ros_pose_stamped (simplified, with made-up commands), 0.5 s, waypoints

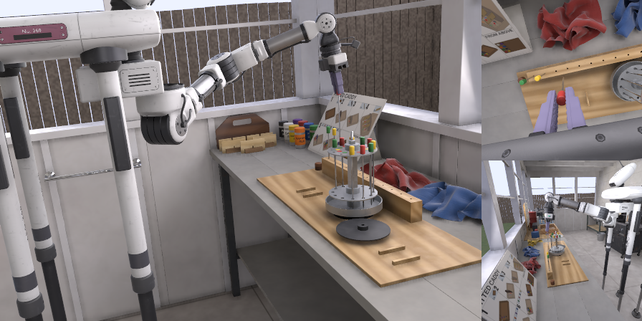R 849 143 1181, 18 0 -98, -1 -100 0, 13. Base. Camera 111 -1238 1376, 25 93 -26, 96 -28 -8
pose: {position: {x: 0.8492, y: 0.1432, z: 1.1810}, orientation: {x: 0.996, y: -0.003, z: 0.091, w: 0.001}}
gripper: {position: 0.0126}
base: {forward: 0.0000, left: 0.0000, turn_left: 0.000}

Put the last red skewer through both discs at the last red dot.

pose: {position: {x: 0.7844, y: 0.0124, z: 1.2493}, orientation: {x: 0.996, y: -0.004, z: 0.090, w: 0.000}}
gripper: {position: 0.0076}
base: {forward: -0.0001, left: -0.0002, turn_left: 0.000}
